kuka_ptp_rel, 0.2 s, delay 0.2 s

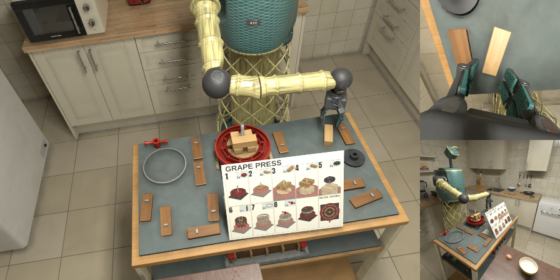R joints 73 -7 83 96 72 87 -70, 480 349 948, 0 1 -100, -12 -99 -1, 54. Torso joints 820. Base. Camera 1598 35 2110, -64 -13 -76, -11 99 -8

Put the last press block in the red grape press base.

PTP_REL {A1 -0.61, A2 -0.04, A3 -0.94, A4 -0.70, A5 -0.66, A6 -0.95, A7 -0.29}
